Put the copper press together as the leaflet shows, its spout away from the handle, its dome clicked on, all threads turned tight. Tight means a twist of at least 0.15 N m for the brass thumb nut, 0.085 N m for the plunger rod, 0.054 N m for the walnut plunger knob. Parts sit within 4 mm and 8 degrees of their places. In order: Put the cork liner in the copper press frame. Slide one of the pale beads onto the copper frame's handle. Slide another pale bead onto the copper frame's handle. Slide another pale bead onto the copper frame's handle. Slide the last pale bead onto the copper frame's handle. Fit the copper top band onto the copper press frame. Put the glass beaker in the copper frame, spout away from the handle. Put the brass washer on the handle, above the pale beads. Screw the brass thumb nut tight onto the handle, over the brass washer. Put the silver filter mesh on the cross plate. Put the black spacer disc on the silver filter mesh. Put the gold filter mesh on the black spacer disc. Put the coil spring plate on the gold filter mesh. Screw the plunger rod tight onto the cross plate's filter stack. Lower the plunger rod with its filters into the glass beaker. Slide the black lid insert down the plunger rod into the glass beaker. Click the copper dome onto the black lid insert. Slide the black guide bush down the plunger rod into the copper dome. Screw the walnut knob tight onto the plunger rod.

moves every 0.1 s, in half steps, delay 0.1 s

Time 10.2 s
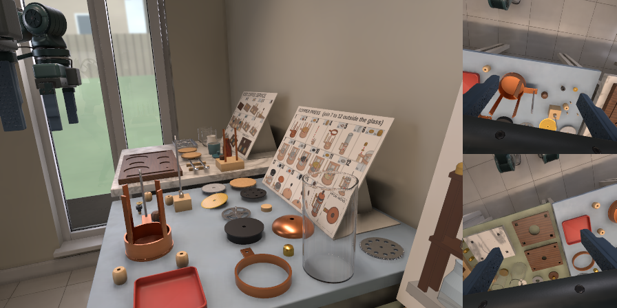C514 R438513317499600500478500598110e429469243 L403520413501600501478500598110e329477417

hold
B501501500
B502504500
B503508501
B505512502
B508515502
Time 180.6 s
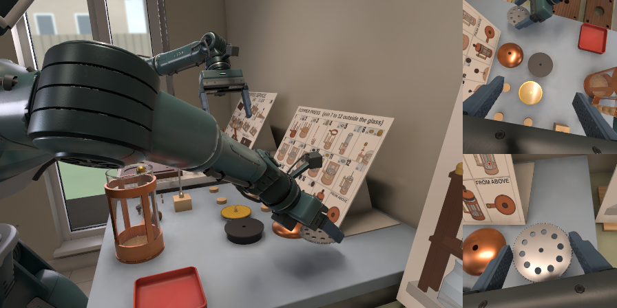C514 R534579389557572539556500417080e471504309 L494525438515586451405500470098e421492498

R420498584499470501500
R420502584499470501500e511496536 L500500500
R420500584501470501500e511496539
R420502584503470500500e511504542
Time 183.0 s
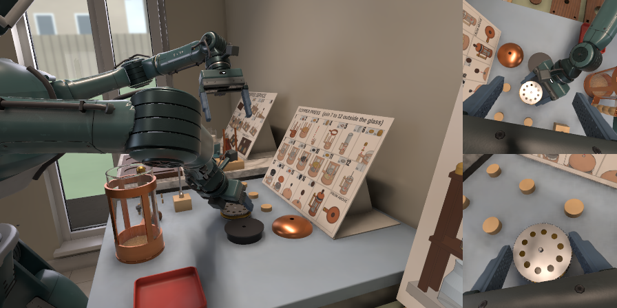C514 R494589439532571563589500454080e476516338 L495525438515586451405500470098e421491498

R501500499
hold
hold
R500500500500500500513 L496476504501496501500
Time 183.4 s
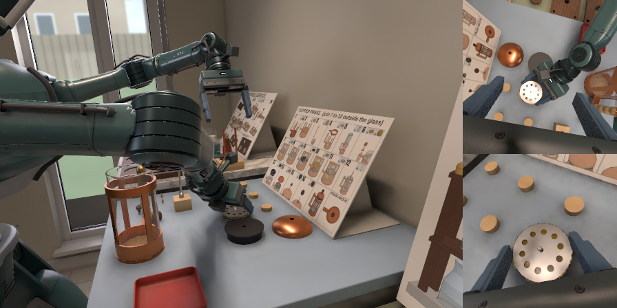C514 R494589439532571563589500454080e476516338 L495525438515586451405500470098e421492498

L485454514501492501500
L459446532504488502500
R499496501 L434452552504484502500
R499478501 L419466563503482503500
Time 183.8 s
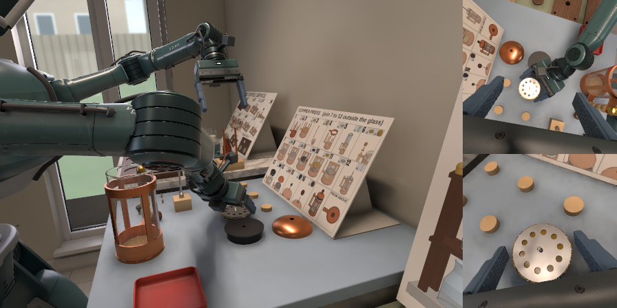C514 R495589439532571563589500454093e476515338 L488516443518587454407500463098e413487504

R494456500497500500500 L414484566504484504500
R479438495486496502500e499418514 L411496568504484504500
R456428491474494507500e492382529 L409500570503484503500
R434428487468492510500 L409500570503484503500
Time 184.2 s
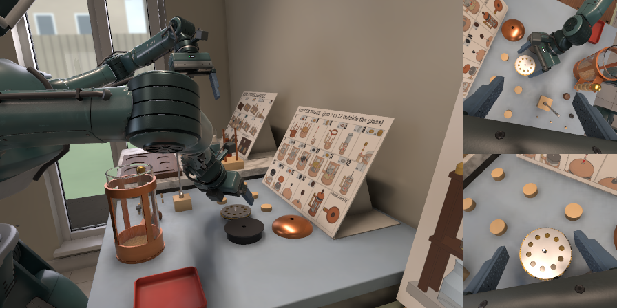C514 R492579439531575558590498456093e475500340 L470512457522588459413499451098e393488516

R420436484467490511500 L409500570504484504500
R417440489467490511500 L411500568504482504500
R418436499467490511500 L412502570503482503500
R424434515467490511500 L412502570501484501500
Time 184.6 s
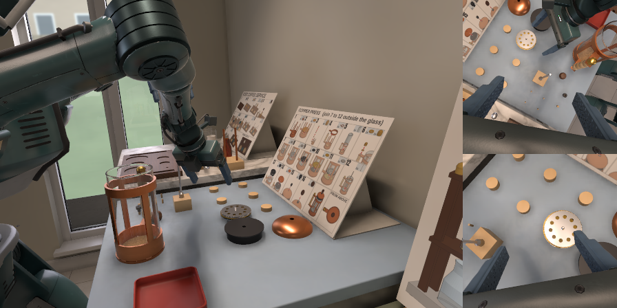C514 R475564436521589541592495462093e471483346 L450512472526590464420499440098e372495522

R432432530467490511500 L411504568503484503500
R441432546468490513500 L414508569504484502500
R450434554471490513500 L418514564503484500500
R456438562471490513500 L439524548501488501500
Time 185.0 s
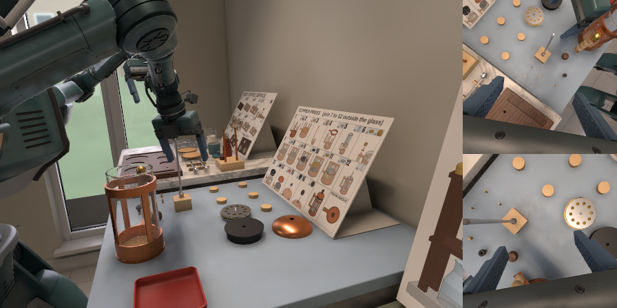C514 R462549444511597520595495470093e464477362 L431514487530590469428500430098e351504522

R462442562471490513460 L462528530500492503500
R472454550478492512460 L485520514500496503500
R484470533486494508460 L496508504501498501500
R495486515494498503460
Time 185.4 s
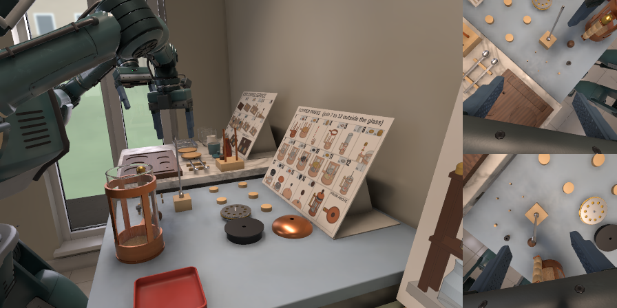C514 R454538455501600502597499477074e455478380 L424518493531591471432500426098e345508521

R497496506499500501460
hold
hold
R503500500
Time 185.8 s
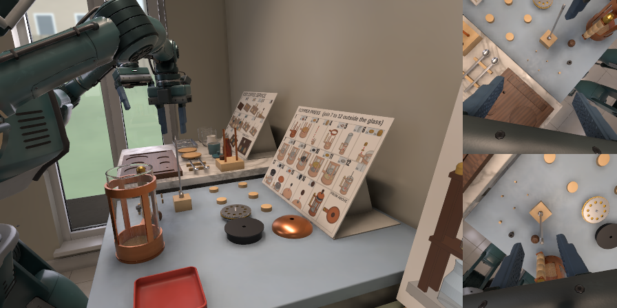C514 R454537457500600500598500478034e454479381 L424518492531591472432500426098e345508521

hold
hold
hold
R500518497
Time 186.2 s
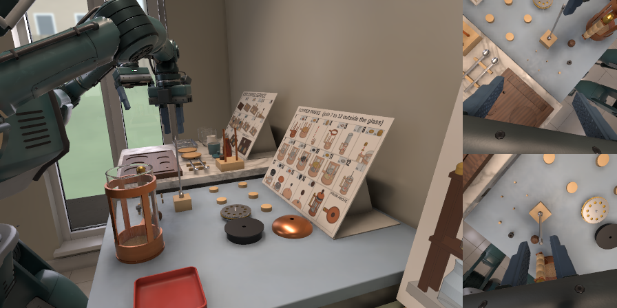C514 R454537457500600500598500478030e454479381 L424518492531591472432500426098e345508521

R502534493
R502540496
R501540499
R500538500
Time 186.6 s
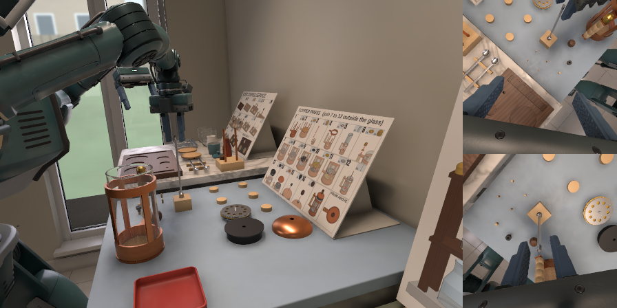C514 R454545456500600500598500478030e456482381 L424518492531591472432500426098e345508521

R500532500501500499470
R500520500
hold
hold
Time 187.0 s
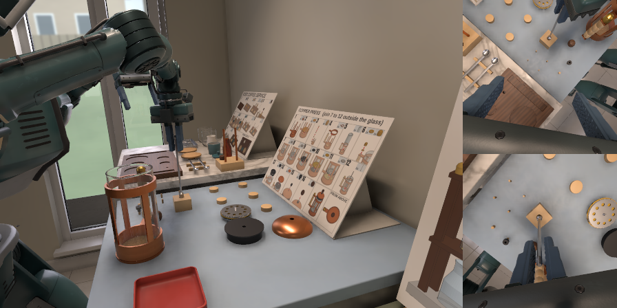C514 R454549456501600500598499478006e457484381 L424518492531591472432500426098e345508521

hold
hold
R500496500
R500482500
R500466500
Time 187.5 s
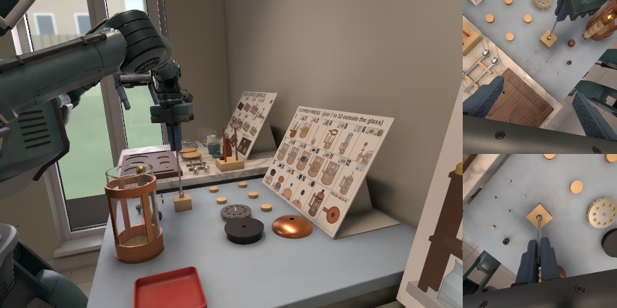C514 R454548456501600500598500478005e457483381 L424518493531591472432500426098e345508521

R500454500
R501450499500494500500
R516448494500474500500
R533450486500454500500
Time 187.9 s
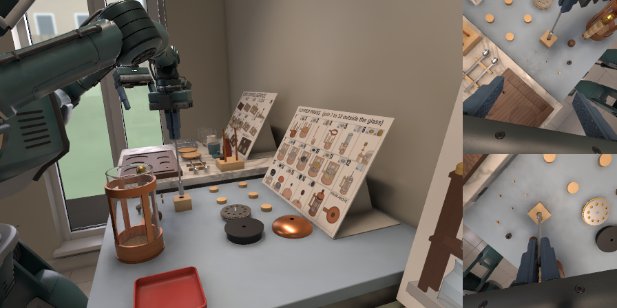C514 R455538455500600500599500486005e456479380 L424518493531591472432500426098e345508521

R553464475500442500500
R569484469500436500500
R578496464500434500500
R578498464500434500500
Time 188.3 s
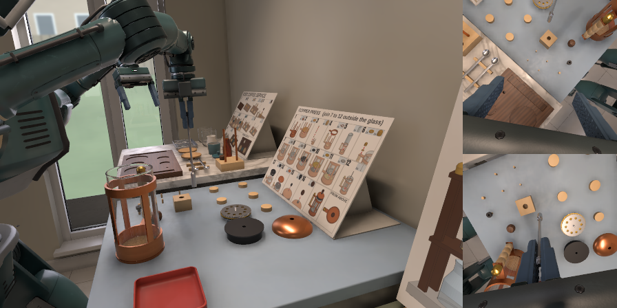C514 R472533448500600501593500538005e460481374 L424518492531591472432500426098e345508521

R578500464499434499500
R579504465499434499500
R578508466500434500500
R569514469500438500500
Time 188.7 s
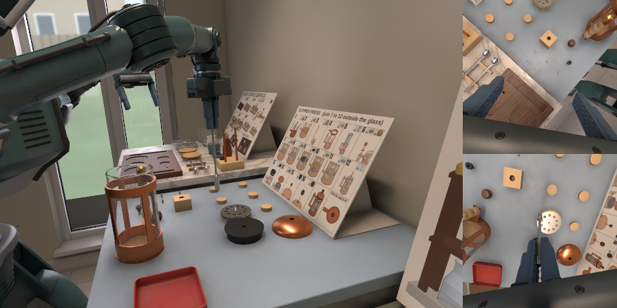C514 R489534440499600501563500577005e465485369 L424518493531591472432500426098e345508521

R549518477500452500500
R527520488499468499500
R512514495499484499500
R503506497500494500500
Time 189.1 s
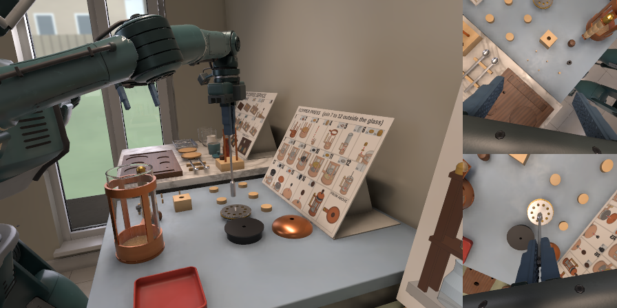C514 R494537438500600500547500588005e466489368 L424518493531591472432500426098e345508521

R500500500
hold
R499502501
R501512501
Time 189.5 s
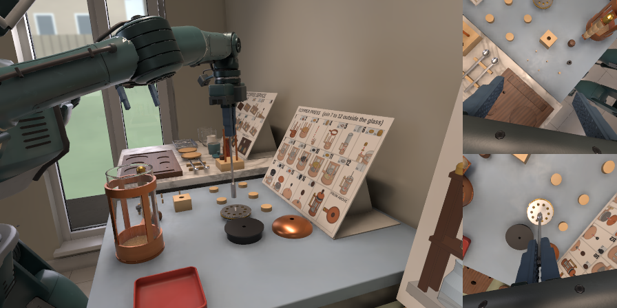C514 R494538438499600500546500589005e466489368 L424518493531591472432500426098e345508521

R503524500
R503524500
R501518501
R501514501
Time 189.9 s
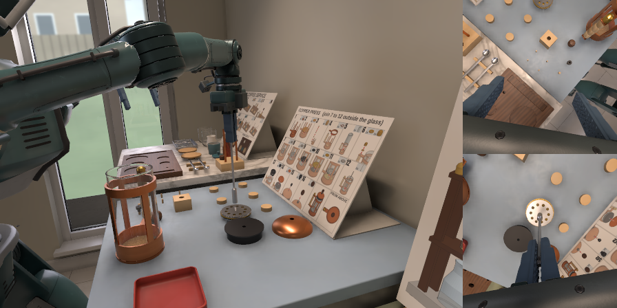C514 R494542438499600500546500589005e467491368 L424518492531591472432500426098e345508521

R500512500
R500510500
R500508500
R499508501
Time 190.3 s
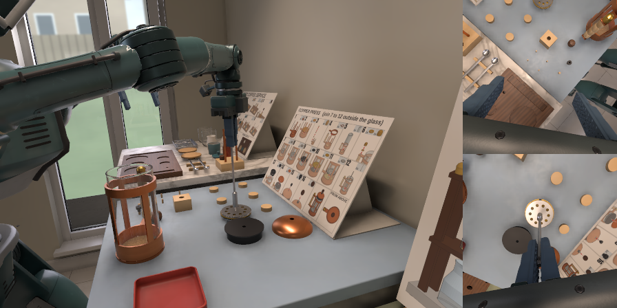C514 R494545438499600500546500589005e467492368 L424518492531591472432500426098e345508521

R500510500
R500510500
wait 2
R500502500
R500496500
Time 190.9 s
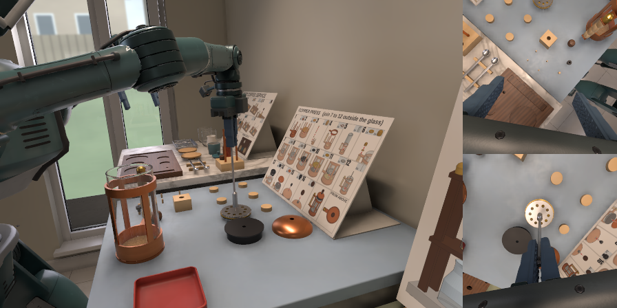C514 R494545438500600500546500589005e467492368 L424518492531591472432500426098e345508521

R500488500
R500484500e496486501
hold
R500496500 L500500500
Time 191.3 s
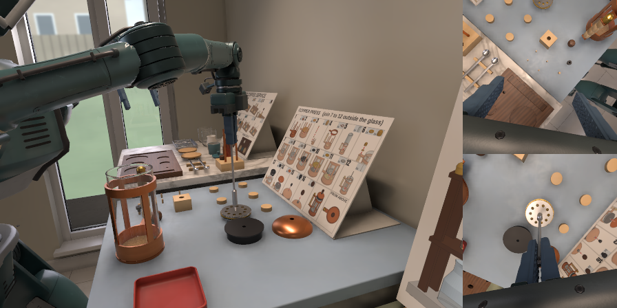C514 R494542438499600500546500589005e467490368 L424518492531591472432500426098e345508521

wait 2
R499500499
R499504499
R501506499
R500508500
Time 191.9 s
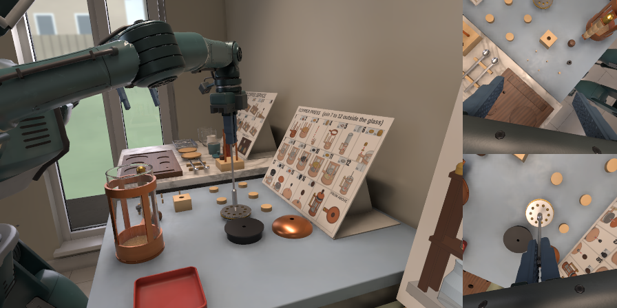C514 R494543438499600500546500589005e467491368 L424518492531591472432500426098e345508521

R500510500
R500510500
R500510500
R500508500
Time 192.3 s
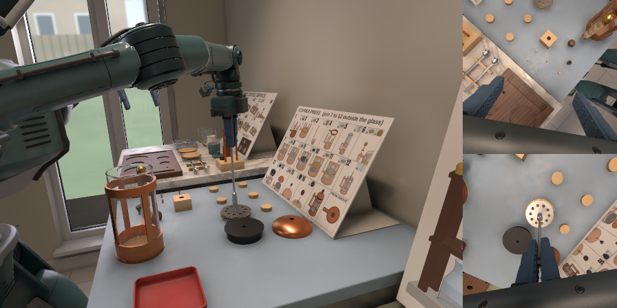C514 R494545438499600500546500589005e467492367 L424518492531591472432500426098e345508521

hold
hold
hold
hold
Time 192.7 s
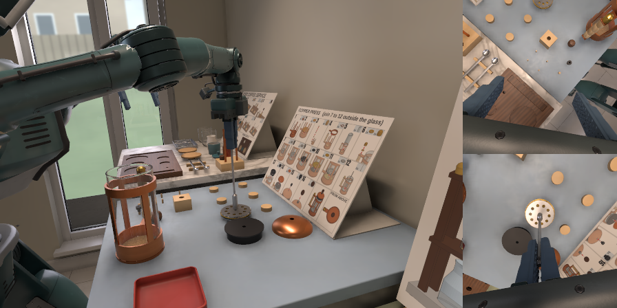C514 R494546438499600500546500589005e468492367 L424518492531591472432500426098e345508521

R500504500500548500500
R500508500500598500500
R500508500500614500500
R500508500500614500500
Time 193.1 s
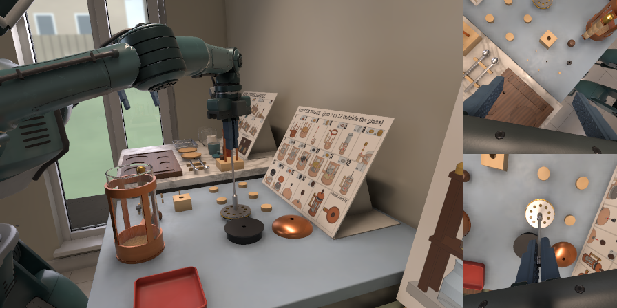C514 R494546438500600500591500541005e467491367 L424518492531591472432500426098e345508521

R500508500500616500500
R500508500500618500500
R500508500500618500500e496488498
R500508500500616500500e496486501
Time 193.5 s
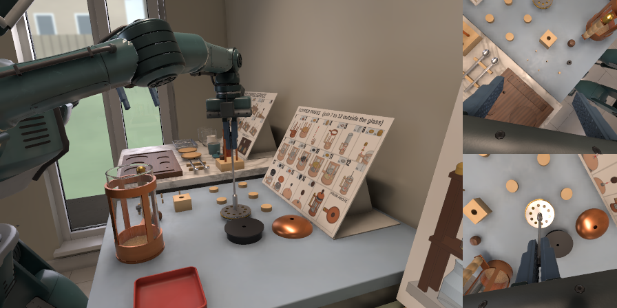C514 R494546438500600501590500456005e467489367 L424518492531591472432500426098e345508521

R500508500500616500500e496488501
R500508500500616500500
R500508500500616500500
R500508500500616500500
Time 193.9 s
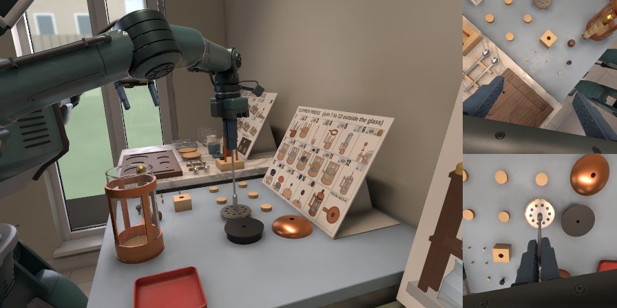C514 R494546438500600500535500406005e466486368 L424518492531591472432500426098e345508521

R500508500500616500500
R500508500499616501500
R500508500499616501500
R499508499499616501500
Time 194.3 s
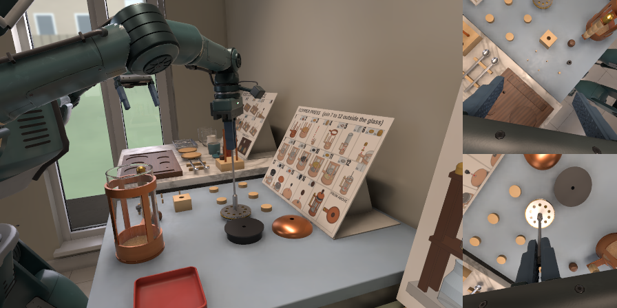C514 R494546438500600500442500419005e464484369 L424518492531591472432500426098e345508521

R499508499500616500500e491486505
R499510499499616501500e488486508
R500510500500616503500
R500510500499608501511
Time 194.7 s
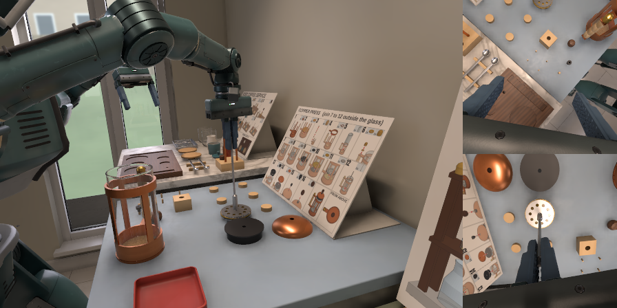C514 R494546438500600500400500492005e462481370 L424518492531591472432500426098e345508521

R499510501499566501500
R497508500500524500500
hold
R501498499500492500500
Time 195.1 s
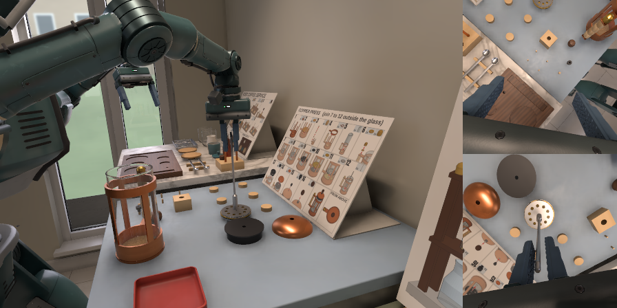C514 R494547438500600500401500512016e462481371 L424518492531591472432500426098e345508521

R500496500500450500500
R500494500500406500500
R501496499500384500500
R501500499500382500500
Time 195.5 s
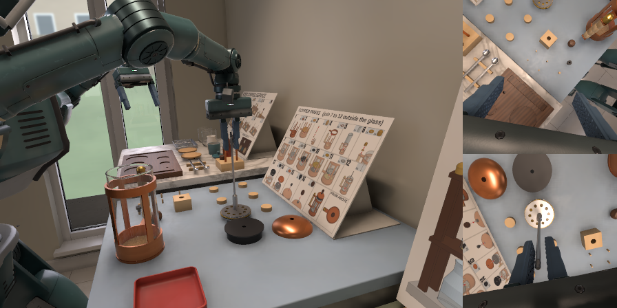C514 R494546438500600500411500455016e463482370 L424518492531591472432500426098e345508521

R500500500500380500500
R500500500499380499500
R500500500499380499500
R500500500500380500500
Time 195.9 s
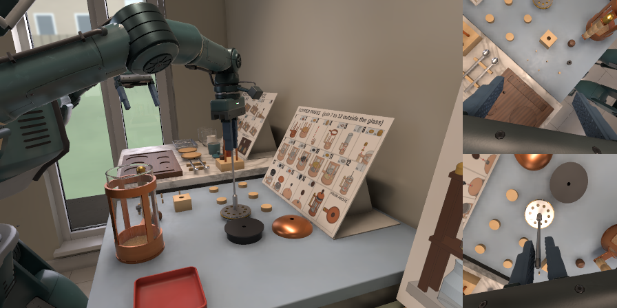C514 R494546438501600499480500402016e465485369 L424518492531591472432500426098e345508521

R501500499500380500500
R501500499500382500500
R500500500500382500500
R501500501501382499500e503502497
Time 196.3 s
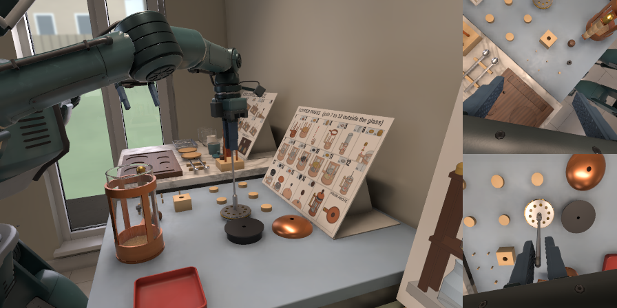C514 R494546438500600500572500431016e466488368 L424518492531591472432500426098e345508521

R501500501501382499500
R500500500499380499500
R500502500499380499500
R500502500500380500500
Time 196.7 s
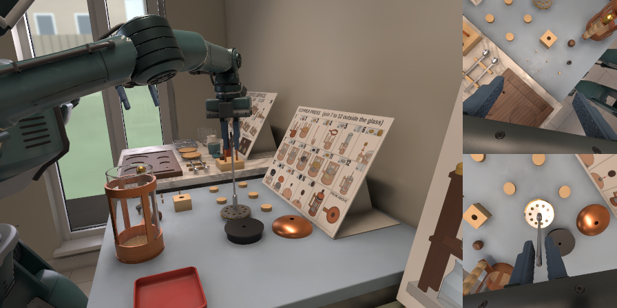C514 R494546438500600500600500502016e467490367 L424518492531591472432500426098e345508521

R500500500500382500500
R500500500500382500500
R500500500500380500500
R501500501499380499500
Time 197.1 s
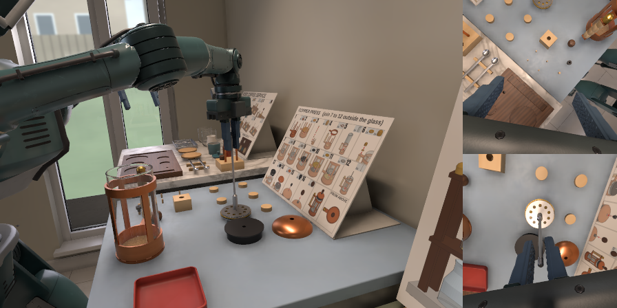C514 R494546438499600501561500579016e468492367 L424518492531591472432500426098e345508521

R500500500499380499500
R499500501500382500500
R500500500500382500500
R500500500500382500500
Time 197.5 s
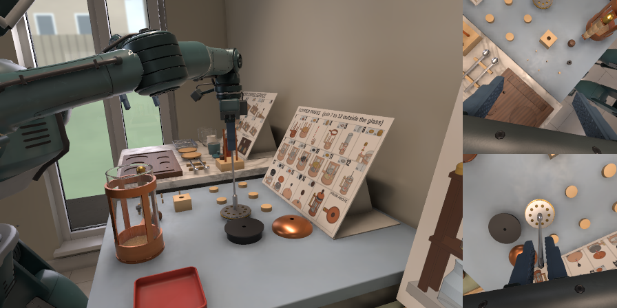C514 R494546438499600500466500594016e468494367 L424518492531591472432500426098e345508521

R500500500499380499500
R499500501499388499484
R497500500500430500500
R499500499500476500500
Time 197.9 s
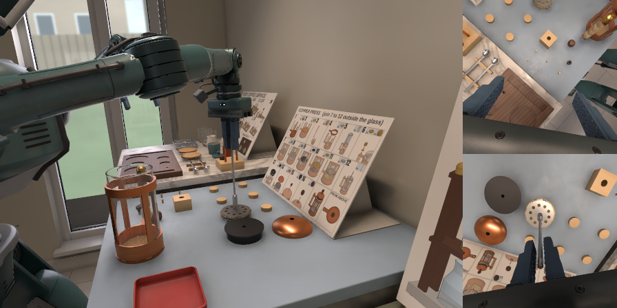C514 R494546438500600500417500555006e468495367 L424518493531591472432500426098e345508521

R500500500500496500500
hold
hold
R500504500500550500500
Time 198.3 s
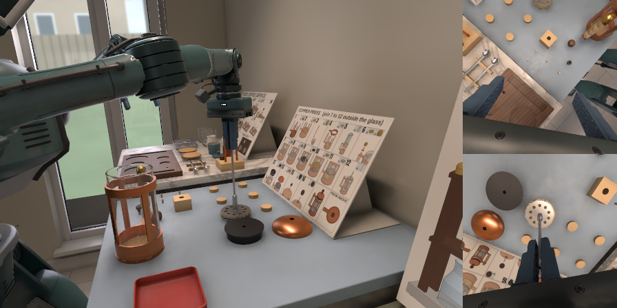C514 R494546438500600500416500554006e468495367 L424518492531591472432500426098e345508521

R500508500500600500500e499492499
R503508500500618500500
R503508500501620501500
R503508500500620500500
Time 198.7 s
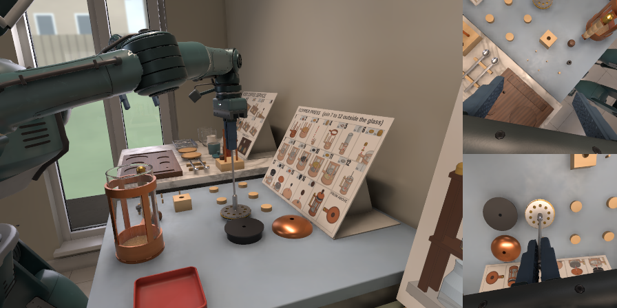C514 R494546438499600500492500600005e468494367 L424518492531591472432500426098e345508521

R501508499500620500500
R501508499500620500500
R501508499500620500500
R503508500500620500500
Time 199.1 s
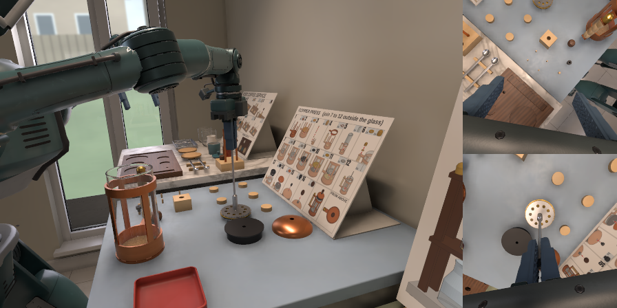C514 R494546438500600500564500577005e468492367 L424518492531591472432500426098e345508521

R501508499500620500500
R501508499500620500500e497488500
R501508499500620500500e496484501
R501510499500622500500
